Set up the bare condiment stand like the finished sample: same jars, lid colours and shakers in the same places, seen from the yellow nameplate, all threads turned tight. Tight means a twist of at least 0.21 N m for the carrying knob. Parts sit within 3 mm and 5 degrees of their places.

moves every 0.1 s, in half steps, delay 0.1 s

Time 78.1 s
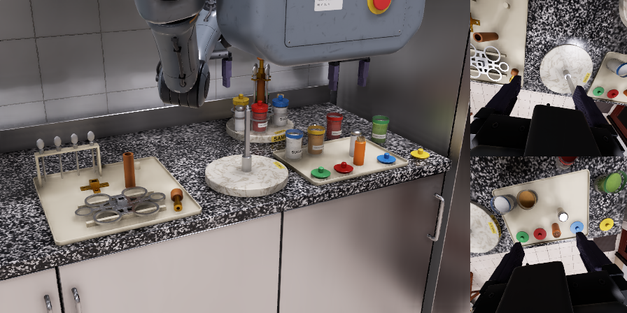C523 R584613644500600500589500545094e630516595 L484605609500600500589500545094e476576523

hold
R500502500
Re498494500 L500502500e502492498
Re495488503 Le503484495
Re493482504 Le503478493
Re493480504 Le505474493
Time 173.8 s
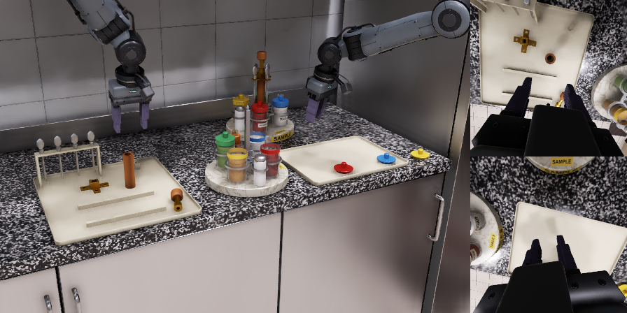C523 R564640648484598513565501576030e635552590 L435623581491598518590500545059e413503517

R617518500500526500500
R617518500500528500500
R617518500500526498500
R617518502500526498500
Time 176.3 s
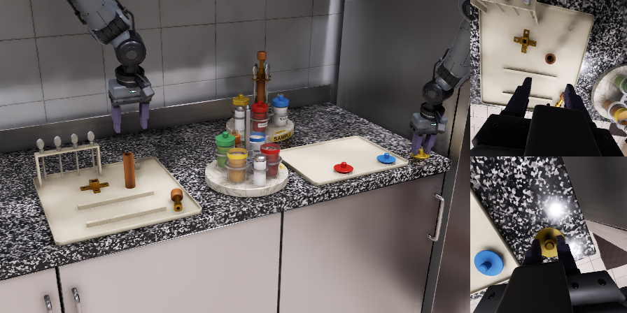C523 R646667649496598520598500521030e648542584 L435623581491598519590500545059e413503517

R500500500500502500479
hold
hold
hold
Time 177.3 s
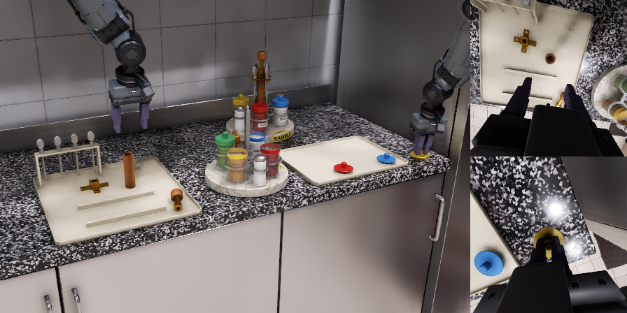C523 R646667649496598520598500520015e648542584 L435623581491598519590500545059e413503517

R497432497
R484412493500498502500
R455414481500492502500
R427430469500488500500
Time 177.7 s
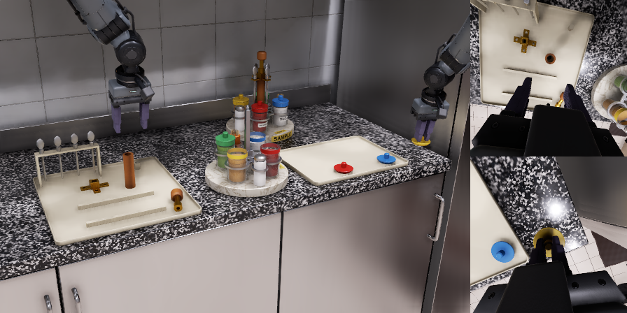C523 R645653648495598520598500520015e653535576 L435623581491598518590500545059e413503517

R403456460500486500500
R392476457500482500500e491490469
R388486456500482500500
R389488455500482500500
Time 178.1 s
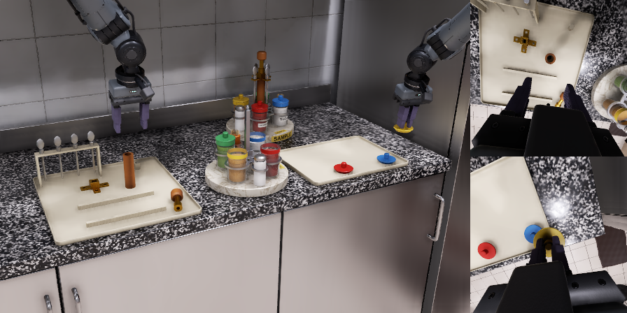C523 R625642640494598519595500531015e653530566 L435623581491598518590500545059e413503517

R389490453500482502500
R387490454500482502500
R388488456500484500500
R390488457500484500500
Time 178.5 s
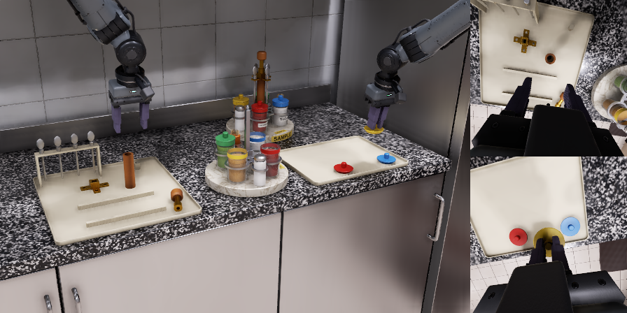C523 R600639630490598518590501544015e649531562 L435623581491598518590500545059e413503517

R391490455500482500500
R389488455500482500500
R389488455500482500500
R391488455500482500500
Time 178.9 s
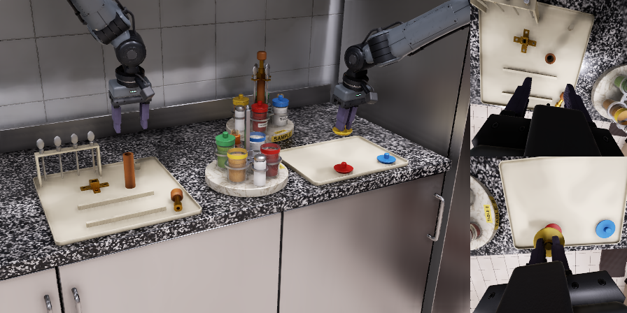C523 R575636620488598517583500556015e643536562 L435623581491598518590500545059e413503517

R391488455500484500500
R389488455500484500500
R389490453500482500500
R389490453500482500500
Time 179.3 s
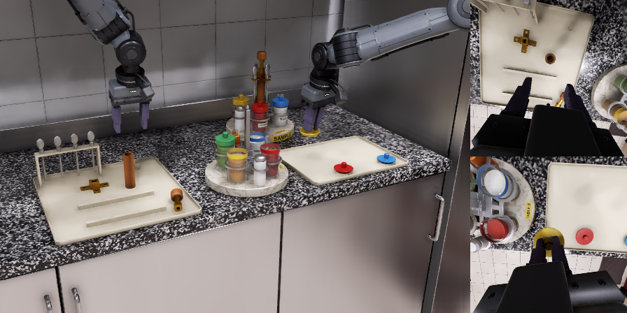C523 R551634610486598515575500566015e632546567 L435623581491598518590500545059e413503517

R391488455500482500500
R391488455500484500500
R389488455500484500500
R392490457500482500500
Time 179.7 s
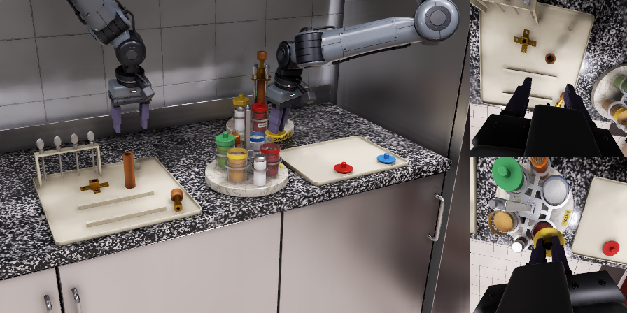C523 R526631599484598514565500576015e613554571 L435623581491598519590500545059e413503517

R407504461500486500500
R429520469498490500500
R459530483498492500500e467500507
R484532493e492506518
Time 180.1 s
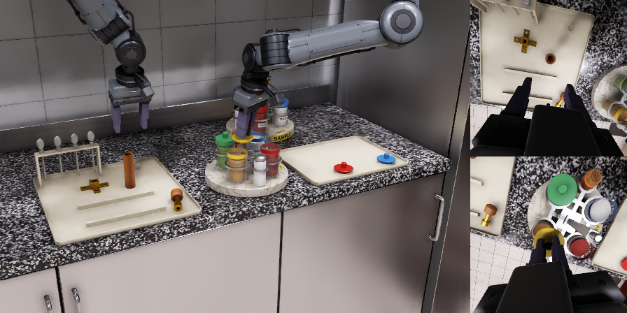C523 R505632591483598512556500583015e594555571 L435623581491598518590500545059e413503517

R500522498e505504511
hold
hold
hold
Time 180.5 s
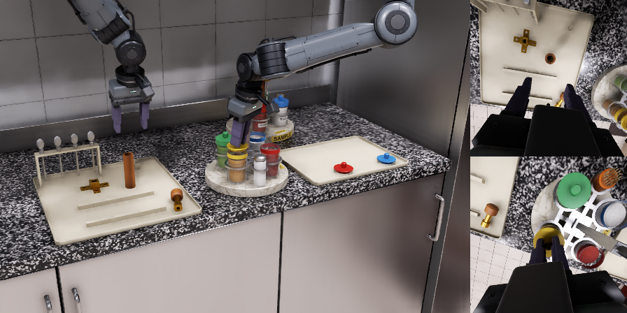C523 R504637590483598511555500584015e593556574 L435623581491598518590500545059e413503517

R500504502
R500508502
R498510500
R498510500
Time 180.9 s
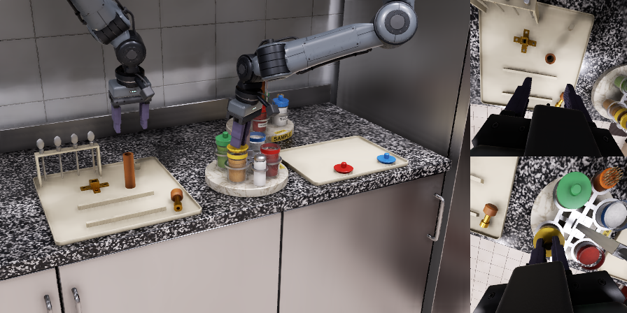C523 R504638590483598511555500584015e593556574 L435623581491598519590500545059e413503517

R500510500
R502512500
R500514500
R500516500
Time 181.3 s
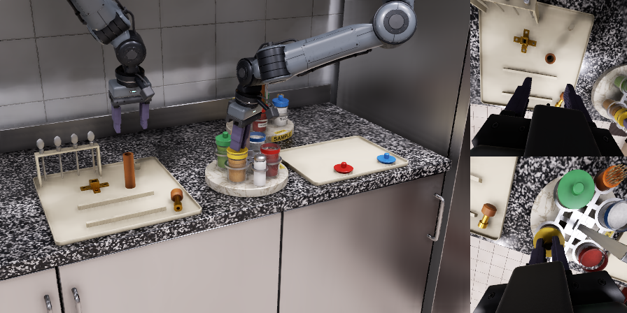C523 R503640590482598511555500584015e592556573 L435623581491598518590500545059e413503517

hold
hold
R502506502500500500500
R502500502500500500510
hold
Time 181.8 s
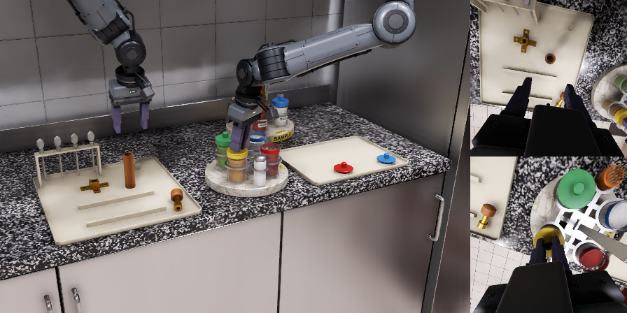C523 R503640590482598511555500584015e592556573 L435623581491598519590500545059e413503517

hold
R500500500
R498496500
R498480500
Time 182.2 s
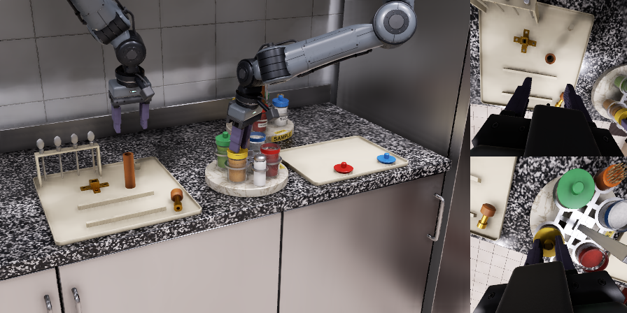C523 R504640590482598511555500584025e592556573 L435623581491598519590500545059e413503517

R504464501
R525456509500500498500
R550458522
R579482533499500496500
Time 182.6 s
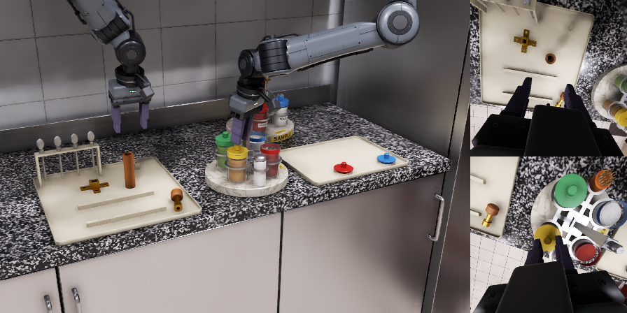C523 R506634591483598511555500584025e595556574 L435623581491598518590500545059e413503517

R601510541497500495505
R609524545497500495500
R611524547497500495500
R609524545497500495500
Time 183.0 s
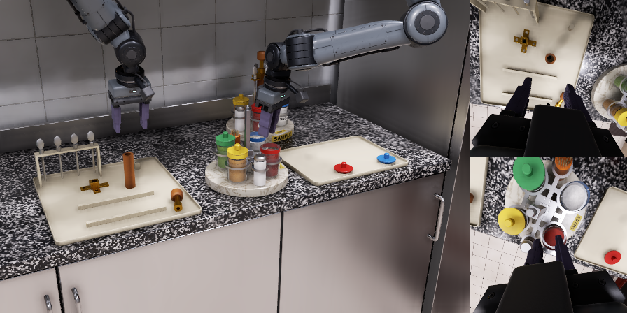C523 R526633599486599509555500584025e613555576 L435623581491598519590500545059e413503517

R609524545497500495500
R609522545
R609522545497500497500
R608524543497500495500
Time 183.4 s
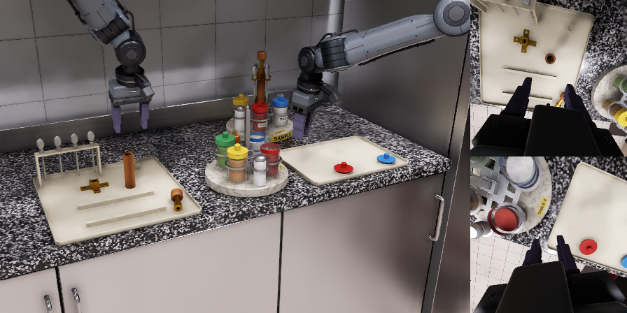C523 R550638610489599507555500584030e630548571 L435623581491598519590500545059e413503517

R609524545497500495500
R609522545497500495500
R609522545497500495500
R609522545499500496500
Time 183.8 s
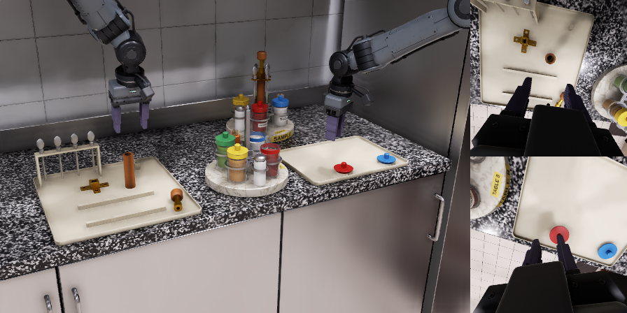C523 R575644620493600504555500584030e635542563 L435623581491598519590500545059e413503517

R609522545497500495500e495502497
R607522546497500495500e494510510
R605522546497500495500
R599524539
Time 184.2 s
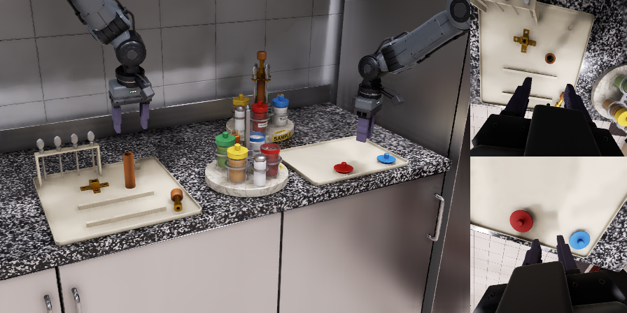C523 R599649630497600502555500584030e634543563 L435623581491598519590500545059e413503517

R584528534497500497500
R552532521
R521530512500500498500
R505518503
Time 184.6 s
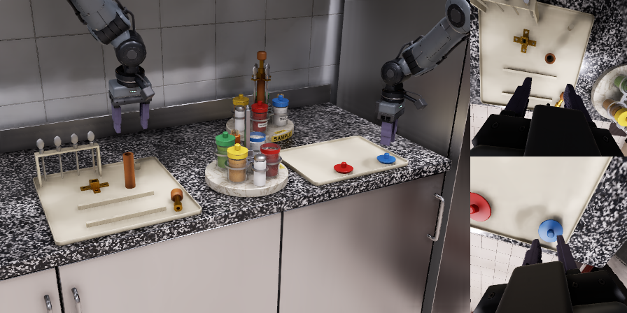C523 R617655637499600500555501584030e636545570 L435623581491598519590500545059e413503517

hold
hold
R500520498
R498540498
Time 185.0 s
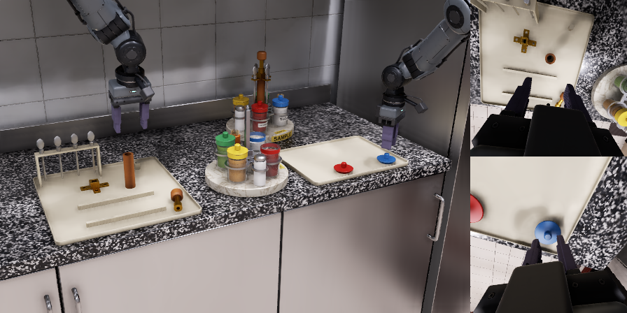C523 R618657637500600500555500584030e636546572 L435623581491598518590500545059e413503517

R496542499
R498536500
R502520500
R500506500
